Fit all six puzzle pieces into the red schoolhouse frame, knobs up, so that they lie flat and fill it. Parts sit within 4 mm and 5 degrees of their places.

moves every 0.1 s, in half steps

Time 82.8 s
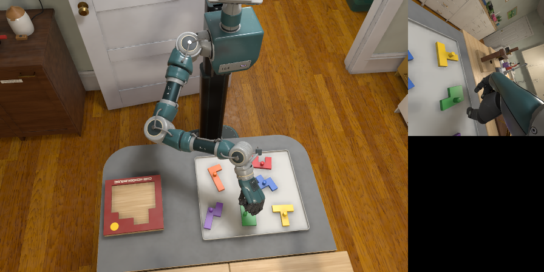C558 R546794357478593470569493428025t515519624i515575625m506543575r490540566l479539560e465764422

hold
hold
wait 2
R503498503
R504498505
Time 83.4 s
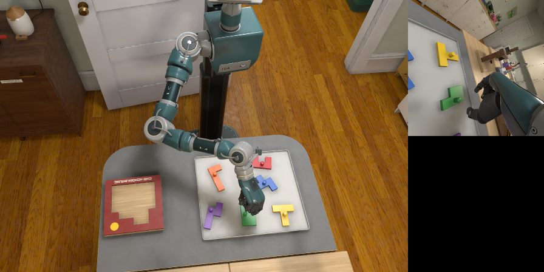C558 R546794357478593470569493428025t515519624i515575625m506543575r490540566l479539560e465764422

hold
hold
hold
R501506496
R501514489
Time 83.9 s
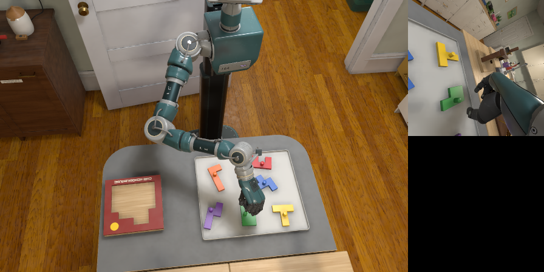C558 R546795357478593470569493428025t515519624i515575625m506543575r490540566l479539560e465764422

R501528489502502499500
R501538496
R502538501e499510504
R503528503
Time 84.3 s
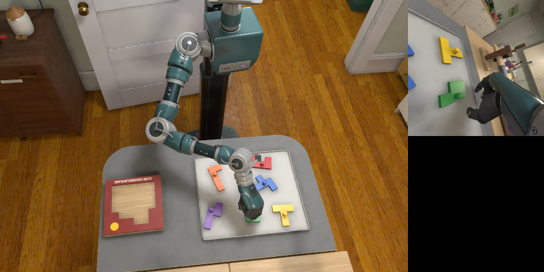C558 R546802356478593471568493427025t515519624i515575625m506543575r490540566l479539560e466766423

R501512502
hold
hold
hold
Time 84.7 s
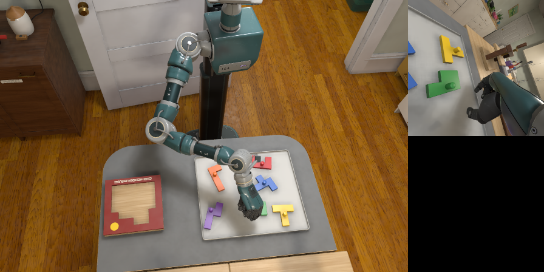C558 R546803355478593471568493427025t515519624i515575625m506543575r490540566l479539560e466767423

R509492510500496500500
R518488518500490500500
R527488528500482500500
R534494534500476500500
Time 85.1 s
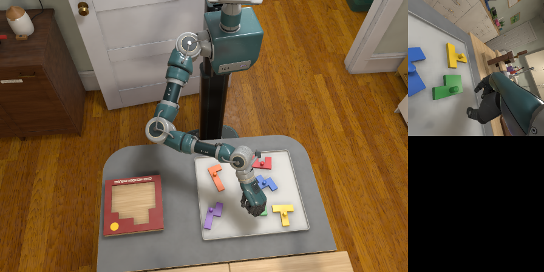C558 R549802358481593470573493432025t515519624i515575625m506543575r490540566l479539560e466766423

R535500536500476500500
R532504533500478500500
R526508526500482500500
R519510517499488498500
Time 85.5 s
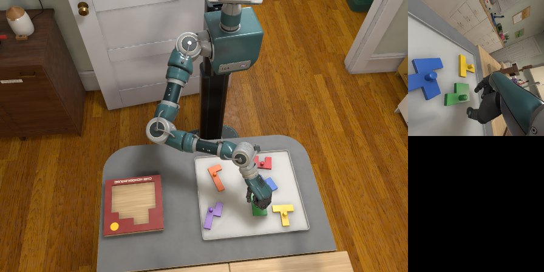C558 R556803365486593466584493446025t515519624i515575625m506543575r490540566l479539560e466767423

R511508511
R504502505500498500500
hold
hold
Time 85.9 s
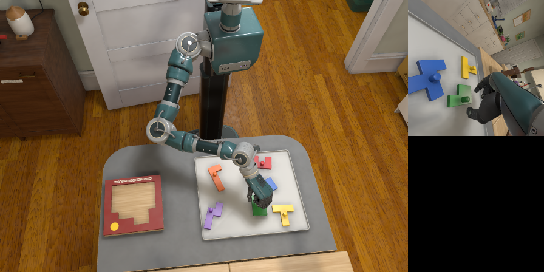C558 R557803366487593466584493447025t515519624i515575625m506543575r490540566l479539560e466768424

R502508501t500503500i500498500
R504516501t500505500i500496500
R505520503
R505518503t500504500i500496500
